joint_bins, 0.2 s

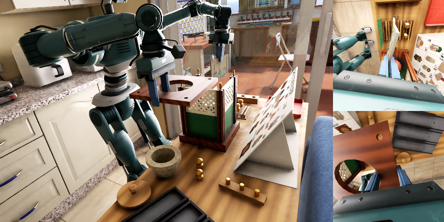R joints 100 57 -91 87 -85 98 -149, 500 -342 315, 0 0 -100, -1 -100 0, 44. L joints 111 50 -112 97 -68 78 -63, 471 226 285, -4 -17 -98, 96 -27 0, 5. Torso joints 441. Base. Camera 826 -792 536, -52 74 -43, 85 52 -12

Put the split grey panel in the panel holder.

128 128 128 128 128 128 128 79 122 137 121 140 116 113 157 0 128 128 128 128
